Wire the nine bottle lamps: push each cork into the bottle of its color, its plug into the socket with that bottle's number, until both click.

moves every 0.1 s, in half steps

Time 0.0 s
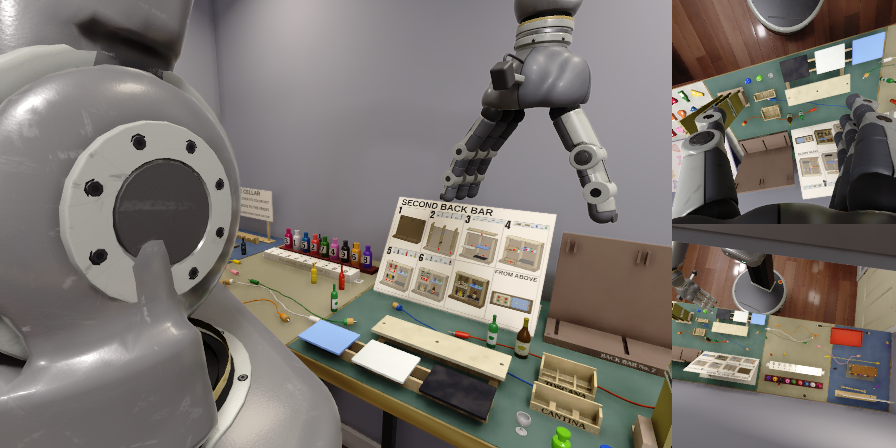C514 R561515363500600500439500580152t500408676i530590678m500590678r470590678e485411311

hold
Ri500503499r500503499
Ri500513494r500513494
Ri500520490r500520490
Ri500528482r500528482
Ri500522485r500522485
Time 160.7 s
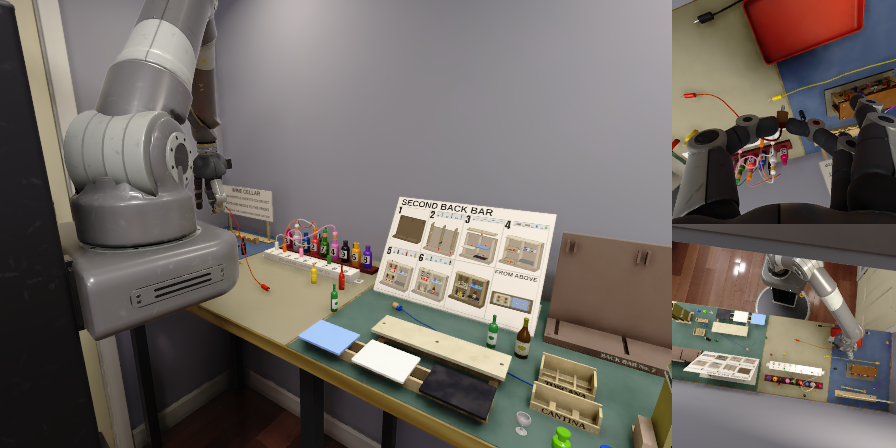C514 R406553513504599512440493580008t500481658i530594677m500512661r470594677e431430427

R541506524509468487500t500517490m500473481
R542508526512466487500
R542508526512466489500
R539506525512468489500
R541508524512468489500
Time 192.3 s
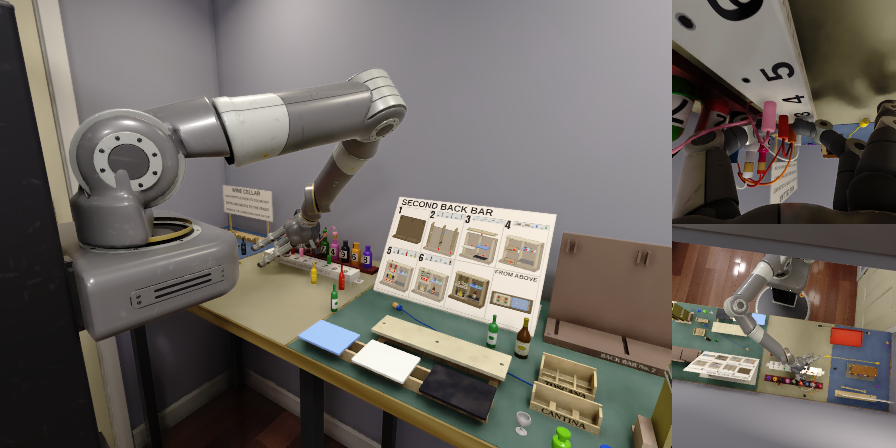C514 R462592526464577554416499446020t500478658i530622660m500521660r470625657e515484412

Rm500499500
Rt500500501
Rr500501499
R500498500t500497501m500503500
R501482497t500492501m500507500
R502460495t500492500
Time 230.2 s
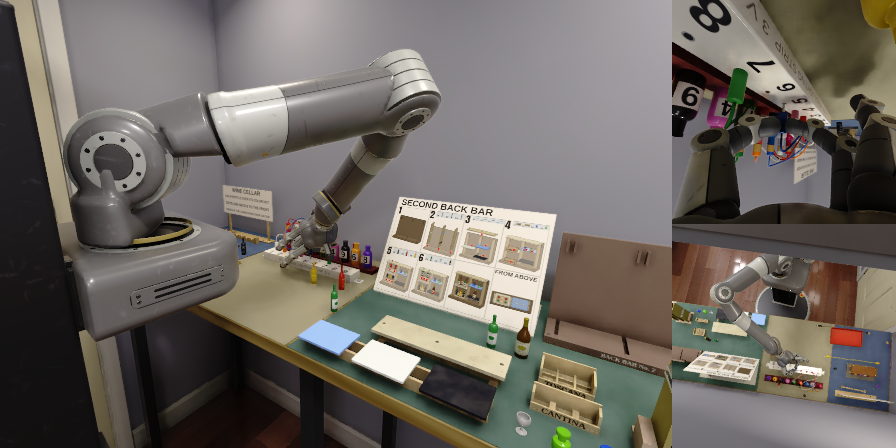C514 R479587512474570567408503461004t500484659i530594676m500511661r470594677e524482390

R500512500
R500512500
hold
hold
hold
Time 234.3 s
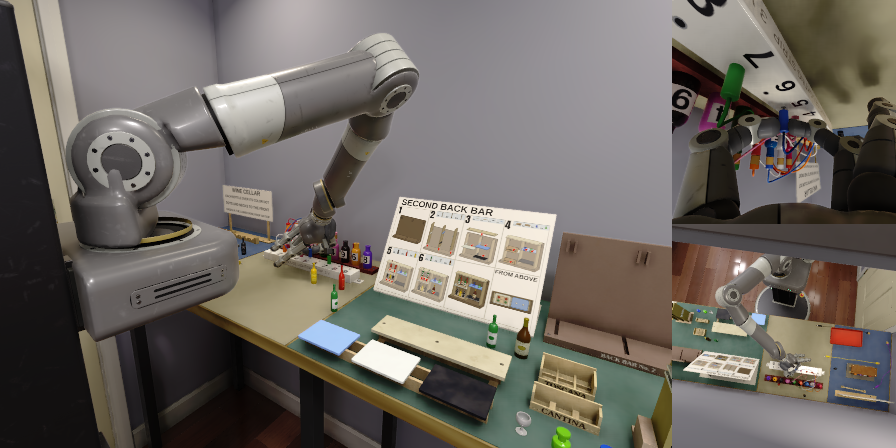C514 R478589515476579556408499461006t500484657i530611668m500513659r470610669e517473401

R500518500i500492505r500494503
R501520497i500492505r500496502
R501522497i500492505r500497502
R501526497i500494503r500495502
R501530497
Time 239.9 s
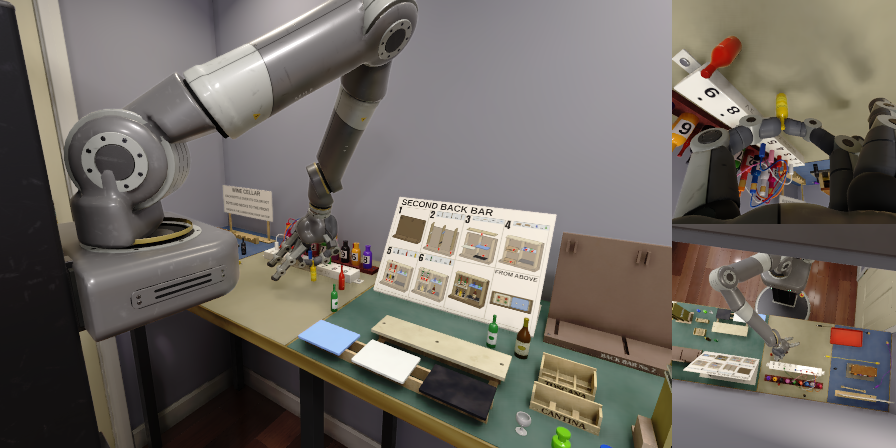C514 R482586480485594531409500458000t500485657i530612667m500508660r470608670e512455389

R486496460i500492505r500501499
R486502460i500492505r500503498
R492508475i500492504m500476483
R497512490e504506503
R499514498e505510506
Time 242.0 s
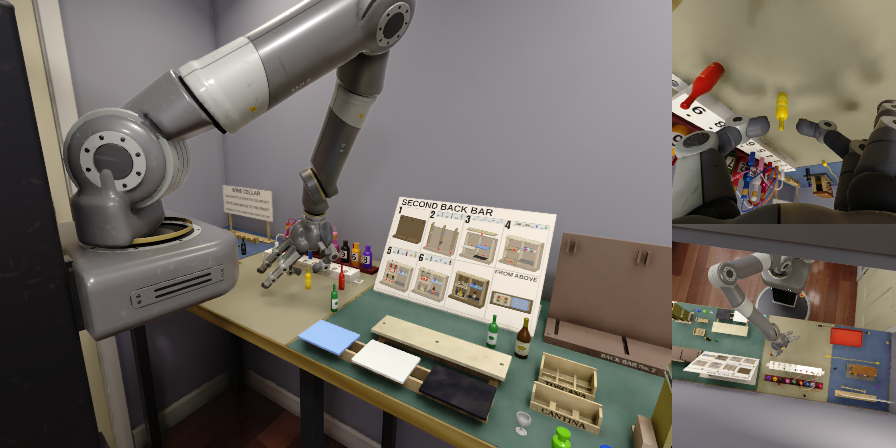C514 R479589473485594531409500458032t500471657i530622660m500526660r470621660e511452387

hold
Ri500505496
hold
Ri500504496
R500488500i500501499
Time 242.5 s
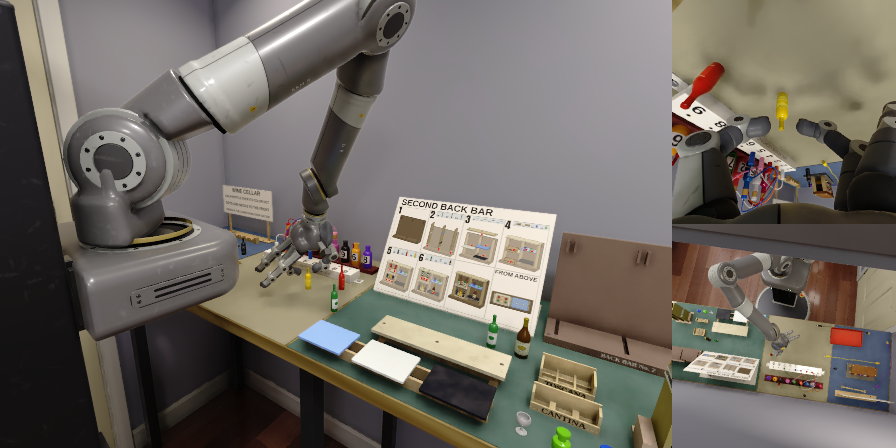C514 R479589473485594531409500458031t500471658i530625657m500526660r470624657e511452387

R498466501
R485450505497508499500
R463446516492522497500
R443458524489530496500
R434478529487534497500
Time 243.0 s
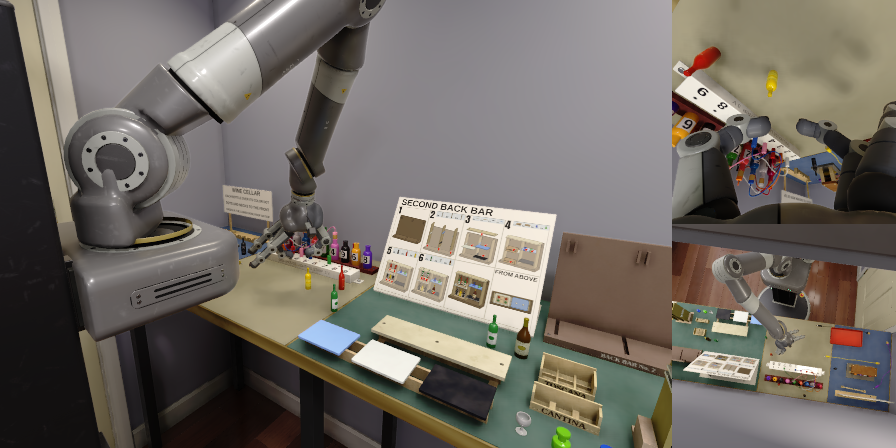C514 R472577476491596528404499471031t500471658i530625657m500526660r470624657e501441391

R436490528487534500500
R437492527487534500500e456492565
R437494527487534500500e461500560
R436494528487536502500
R433494527486536503500
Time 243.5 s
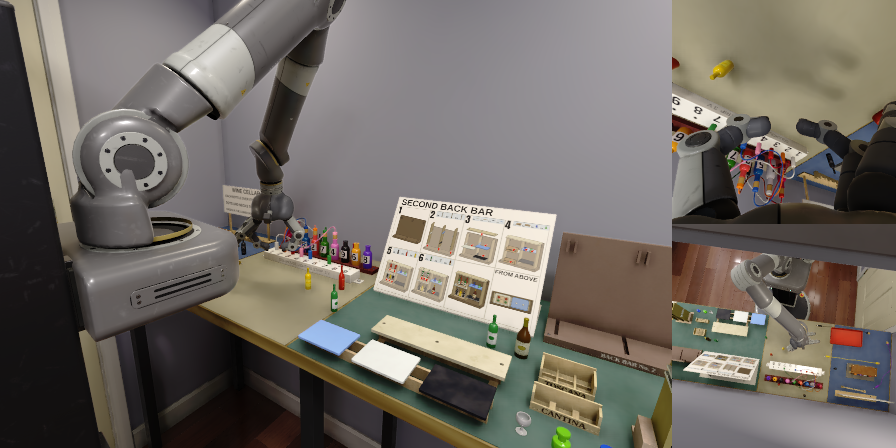C514 R454575483499598518400498506031t500471658i530625657m500526660r470624657e488438408

R435492526486534503500
R436494528488534504500
R436496528489534505500
R437496525487534506500
R437496527488534508500
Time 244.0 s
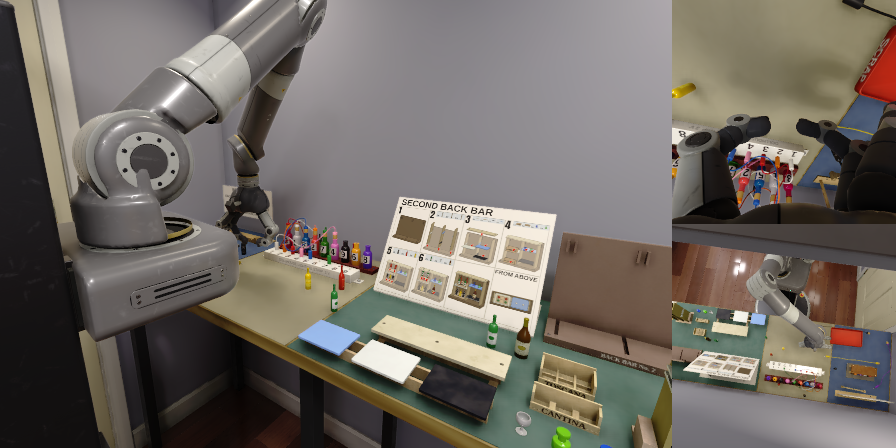C514 R436574490499600505408497539031t500471658i530625657m500526660r470624657e479442423

R436498528488534508500e483528542
R436500528491534509500
R436502528491534509500
R435500526492534511500
R435498526492534511500
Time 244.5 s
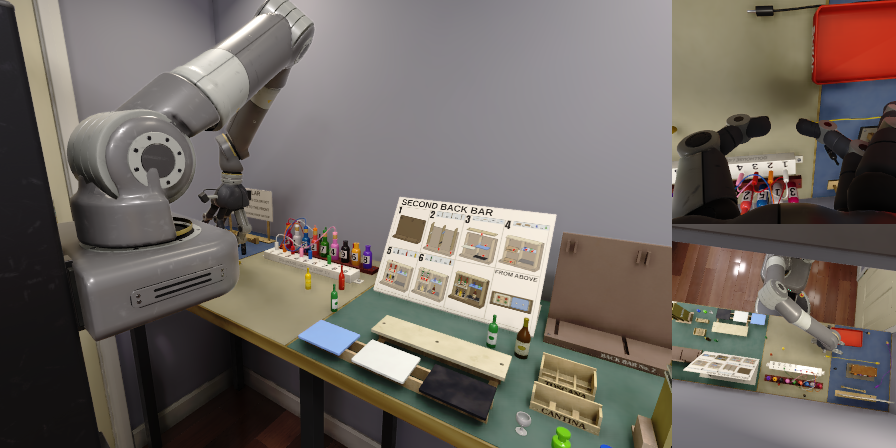C514 R418574498491600497427495568031t500471658i530625657m500526660r470624657e472449434

R437500527493534513500
R437500527495534512500
R437500527495534512500
R435500526496536513500e488526521
R435500526496536513500
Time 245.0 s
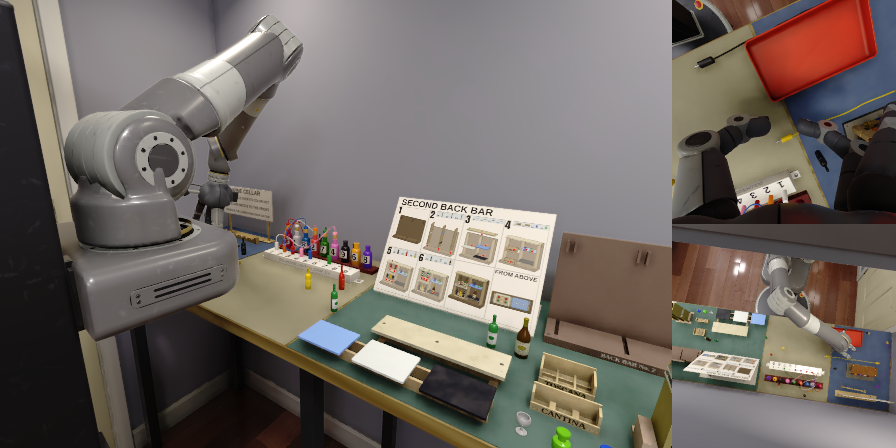C514 R399574506479598496455494589031t500471658i530625657m500526660r470624657e466456441

R437498527498534514500
R436498528500534513500
R435500526500534513500
R436500528501534515500
R436500528501534515500
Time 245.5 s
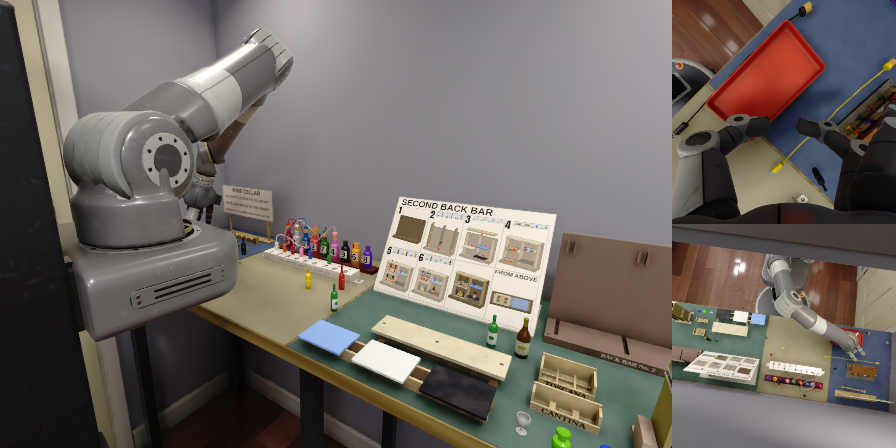C514 R381573514466594503487492599031t500471658i530625657m500526660r470624657e460460446

R437500525503536514500
R437500525503536514500
R435498526505534513500e469500509
R436500528506534513500
R435502526507534514500
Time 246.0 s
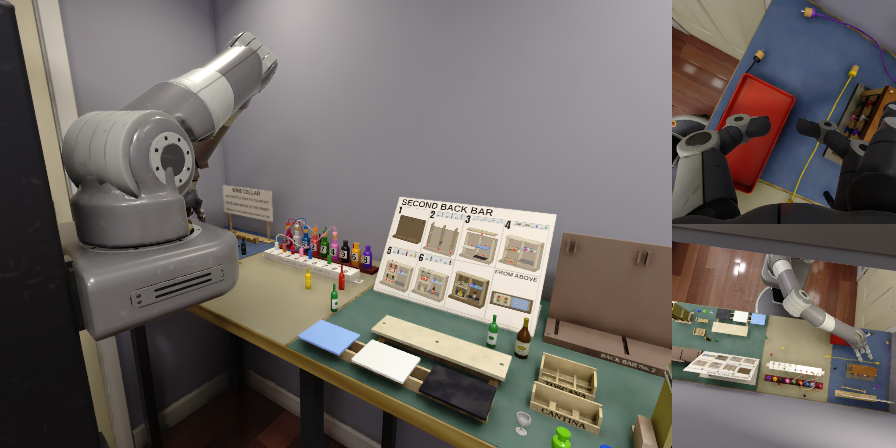C514 R364573521459590516519491598031t500471658i530625657m500526660r470624657e450460449

R435504526507536514500
R435506526508536512500
R437508527510534511500
R443510524509532509500
R446510522511530508500
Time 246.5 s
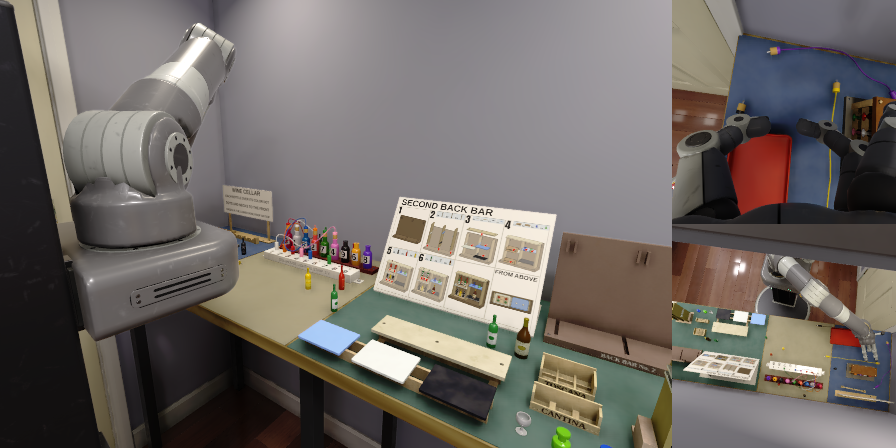C514 R346576528457583535551490585031t500471658i530625657m500526660r470624657e427456448

R450508521510528506500
R452506520509526504500
R454508521509524504500
R456508520509524504500
R456508520511526504500
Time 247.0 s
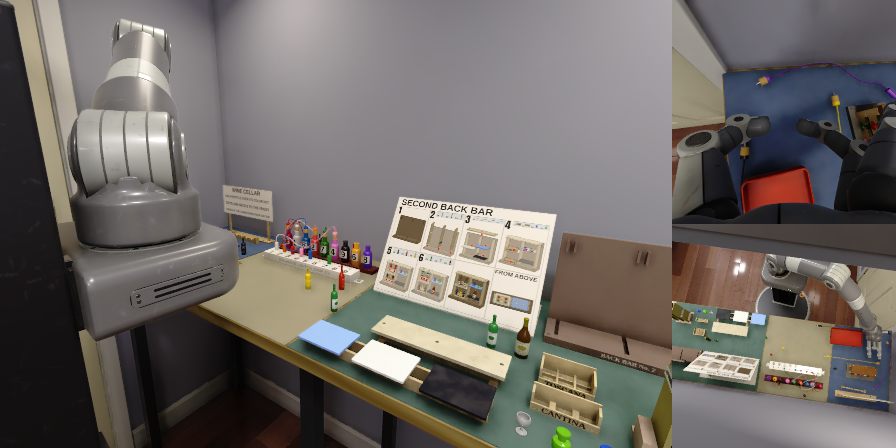C514 R331579535464577552573489567031t500471658i530625657m500526660r470624657e396456440

R454508519511526504500
R450508521513526503500
R451510522513528503500
R445526523513528503500
R442546527513526503500
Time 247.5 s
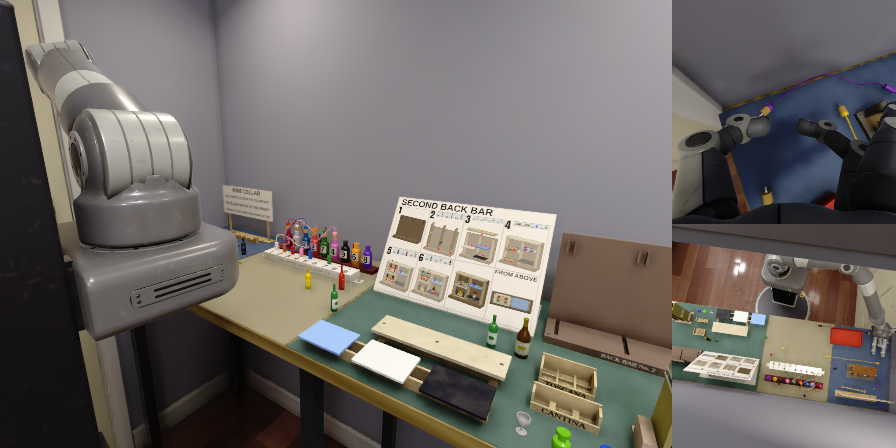C514 R318583542476571566588488546031t500471658i530625657m500526660r470624657e366471426

R454554521509516500500
R474550511506506499500
R494530505
R499512503
hold
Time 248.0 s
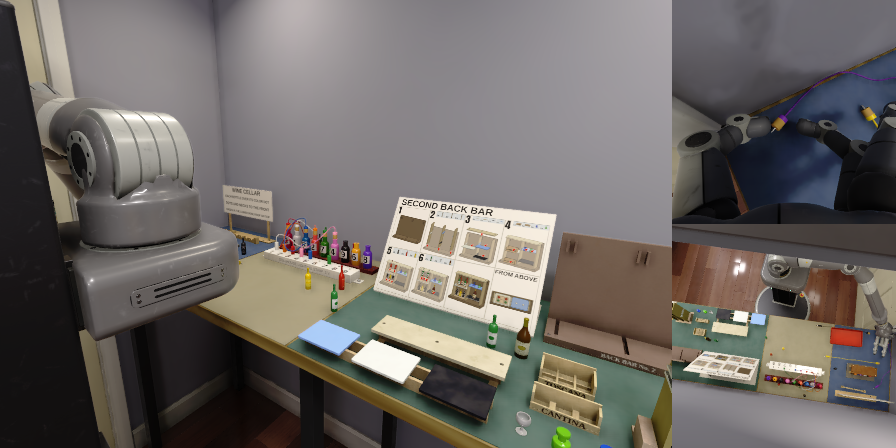C514 R311593545480568571591486538031t500471658i530625657m500526660r470624657e356489422

hold
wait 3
R502498499
hold
hold
hold
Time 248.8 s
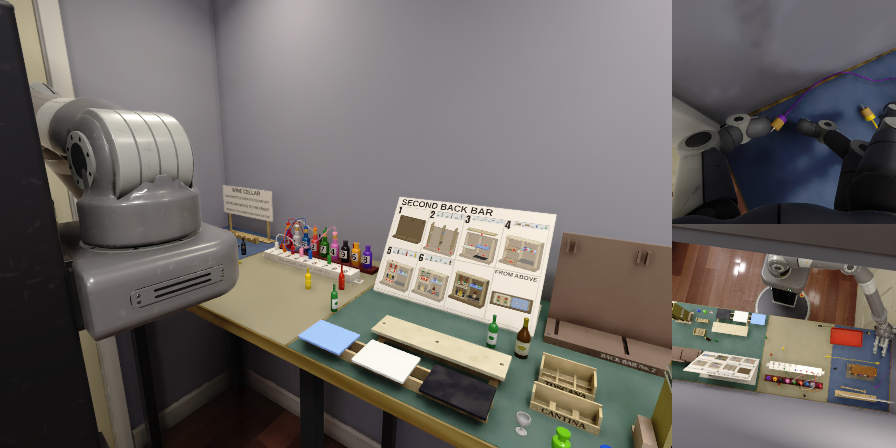C514 R311593545480567571591486538031t500471658i530625657m500526660r470624657e356489422

R498512505503498501500
R494524510505496502500
R495526507505498502500
R496518502
R500510500
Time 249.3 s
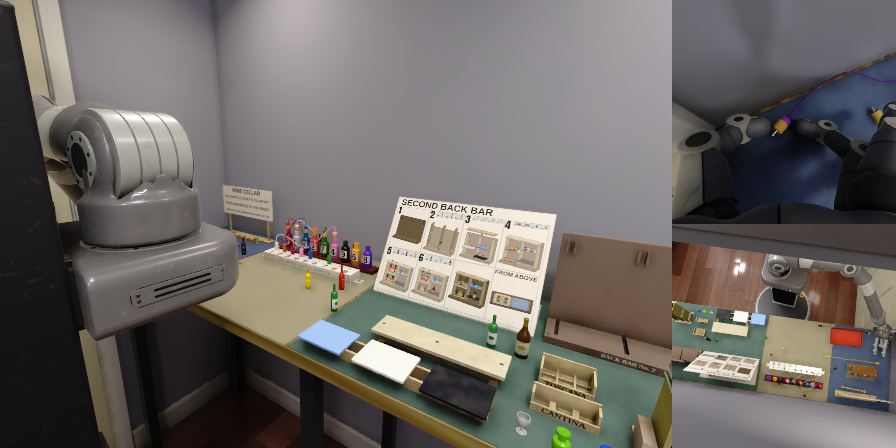C514 R310598546479565573591486539031t500471658i530625657m500526660r470624657e355495422

hold
hold
hold
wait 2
Rt500505500m500495500
hold
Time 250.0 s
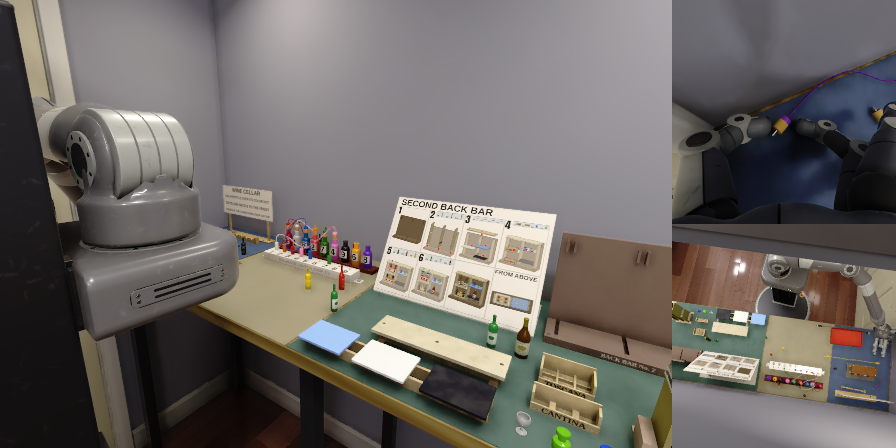C514 R310598547479565573591486539027t500473658i530625657m500524660r470624657e355495422

Rm500495500
Rt500503500m500495500
Rt500503500m500495500
Rt500503500m500495500
Rt500504500m500495500
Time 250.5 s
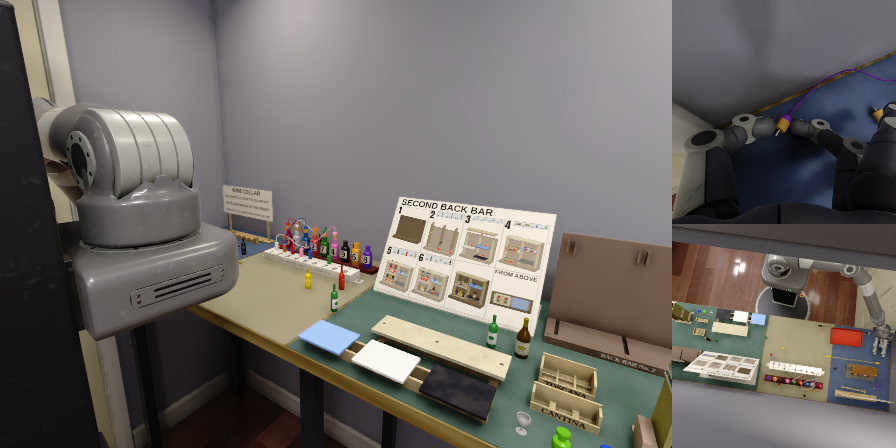C514 R310598547479565573591486539015t500478658i530625657m500517660r470624657e355495422

Rt500504500m500495500
Rt500504500m500495500
Rt500504500m500498500
Rt500504497i500497503m500491495r500498502
Rt500509493i500493506m500482488r500495505
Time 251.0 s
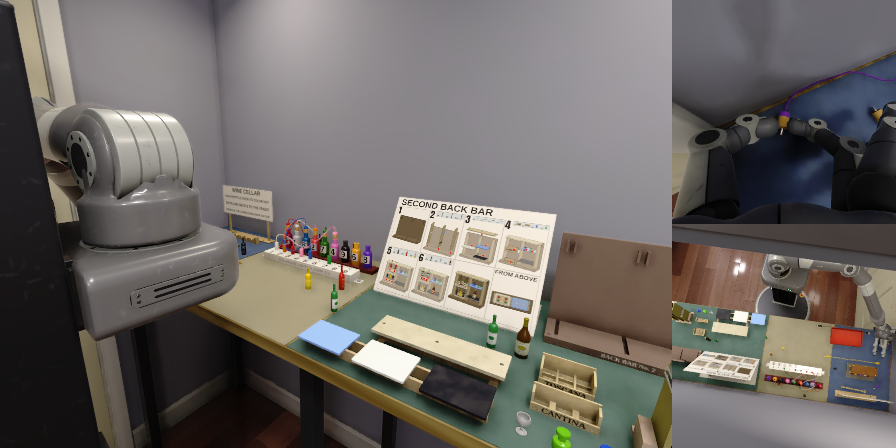C514 R310598547479565573591486539008t500482658i530624658m500513661r470624658e355495422

Rt500513491i500493506m500475483r500493506
Ri500492506m500477484r500492506
Rt500515492i500492506m500475484r500492506
Rt500516491i500492506r500492506
Ri500492505r500492506
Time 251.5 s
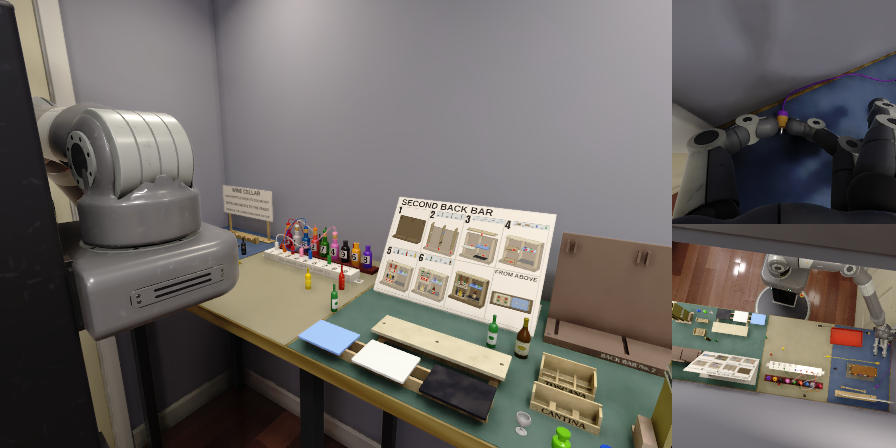C514 R310598547479565573591485539008t500481658i530612667m500512660r470617663e355495422

R499502498i500492505
Ri500492505m500475483r500492505
Ri500492505r500492505
Ri500492504r500492505
R499492498
